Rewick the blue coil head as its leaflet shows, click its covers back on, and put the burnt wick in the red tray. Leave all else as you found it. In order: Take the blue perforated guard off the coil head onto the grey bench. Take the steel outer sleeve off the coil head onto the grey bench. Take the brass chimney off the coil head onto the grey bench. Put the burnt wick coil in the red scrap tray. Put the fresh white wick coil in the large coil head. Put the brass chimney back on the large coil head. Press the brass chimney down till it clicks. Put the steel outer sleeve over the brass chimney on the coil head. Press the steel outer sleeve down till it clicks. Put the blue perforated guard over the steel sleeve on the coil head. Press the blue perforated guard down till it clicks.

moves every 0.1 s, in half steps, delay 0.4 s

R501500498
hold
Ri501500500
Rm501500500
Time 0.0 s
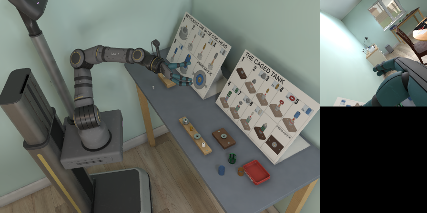C545 R509668461600506496496508400080t513490603i520589604m505590605e392682516

Ri502500500m502500500
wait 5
B500496503
B501485511
B503470521
B505456530
B507447537
B508442542
B508441542
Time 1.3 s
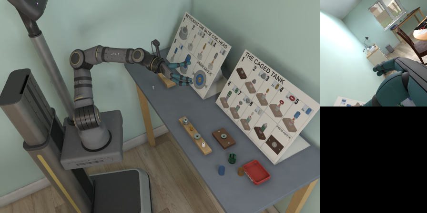C545 R510668460600506498498508400080t513490603i520589604m505590605e391682510

B507444540
B506452534
B504463526
B502478516
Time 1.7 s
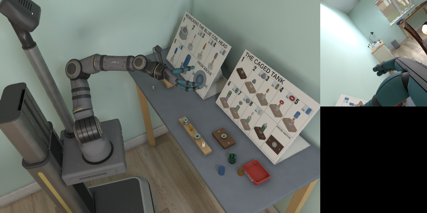C545 R515668452599506509509508401080t513490603i520589604m505590605e391682489

hold
hold
hold
hold
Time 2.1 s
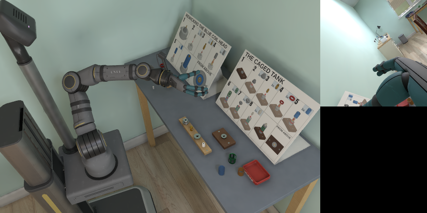C545 R520668446598506518518508402080t513490603i520589604m505590605e393682474

hold
hold
hold
R502500501
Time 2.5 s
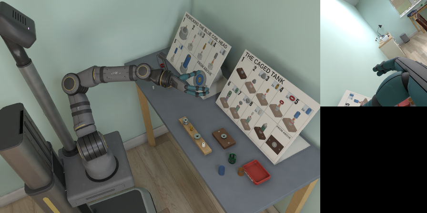C545 R519668446598506519518508402080t513490603i520589604m505590605e393682474

R502500507502494501500
R503498518503488505500
R502498531505478507500e484472470
R502496547506470508500e480464459
R500494561506462511500e476456445
R497490574502454513500e478448428
